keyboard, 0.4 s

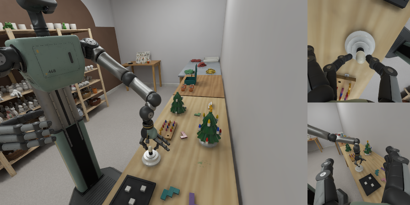R -339 196 351, 72 11 69, 69 3 -73, 126, tips 0 -75 145, 23 74 147, 0 74 147, -23 74 147. L -70 597 657, 0 100 -1, -99 0 14, 33, tips 0 27 145, 23 -102 129, 0 -24 146, -23 -103 129. Base. Camera 688, -4 42 91, 100 9 0

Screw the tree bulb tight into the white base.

L> a3 r1 s1 x5 middle 0 3 0
